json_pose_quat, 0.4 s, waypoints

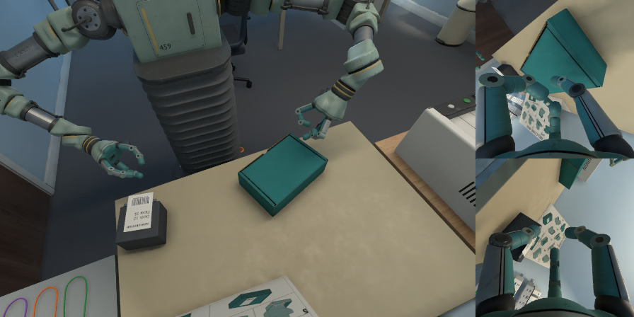R 380 -231 116, 68 71 -20, 13 15 98, 43, tips 0 -35 147, 23 13 147, -24 14 147. L 440 307 136, 10 -56 -82, -10 81 -57, 9, tips 0 0 147, 16 -9 108, -17 -9 109. Base. Camera 859 8 704, -58 10 -81, 27 96 -7
{"right": {"position": [0.380, -0.231, 0.116], "rotation": [0.239, 0.282, 0.721, 0.586], "gripper": 0.043, "thumb": [0.000, -0.035, 0.147], "index": [0.023, 0.013, 0.147], "middle": [-0.024, 0.014, 0.147]}, "left": {"position": [0.440, 0.307, 0.136], "rotation": [0.033, -0.064, 0.952, -0.298], "gripper": 0.009, "thumb": [0.000, 0.000, 0.147], "index": [0.016, -0.009, 0.108], "middle": [-0.017, -0.009, 0.109]}, "base": [0.000, 0.000, 0.000]}

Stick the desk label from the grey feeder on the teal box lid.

{"right": {"position": [0.391, -0.244, 0.096], "rotation": [0.275, 0.319, 0.686, 0.594], "gripper": 0.031, "thumb": [0.000, -0.024, 0.146], "index": [0.019, 0.010, 0.146], "middle": [-0.018, 0.011, 0.146]}, "left": {"position": [0.435, 0.329, 0.136], "rotation": [0.036, -0.080, 0.950, -0.299]}}
